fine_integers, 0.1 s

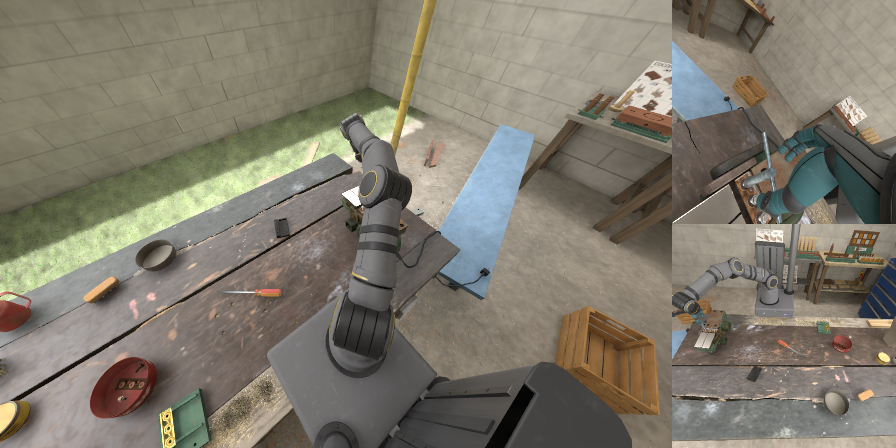R 378 -370 1025, 0 0 -100, -97 -24 0, 53, tips 13 7 105, 20 72 105, 5 72 105. Base. Head -38 52. Camera -1 111 1561, 49 -39 -78, -62 -78 0
37759,-37021,102456,24721,-19362,-1,5283,1265,655,10459,2030,7237,10546,539,7158,10529,0,0,0,-6689,8994

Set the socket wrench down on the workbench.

37625,-37075,101603,27580,-15018,-1,5302,1262,617,10452,2031,7247,10546,538,7105,10528,20,-5,-1,-6675,8993
